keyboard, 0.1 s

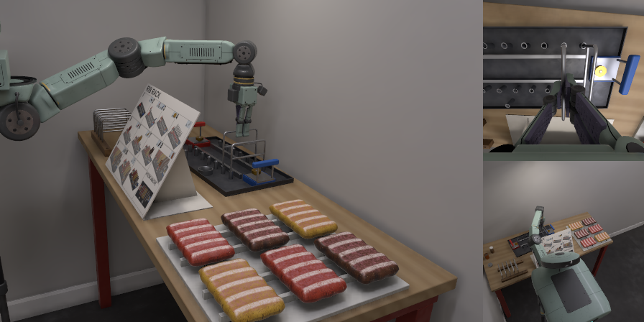R 17 376 1340, 0 100 -1, 53 0 -85, 4. Base. Camera 505, 2 34 94, 100 -5 0

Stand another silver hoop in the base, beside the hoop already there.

> f3 x4
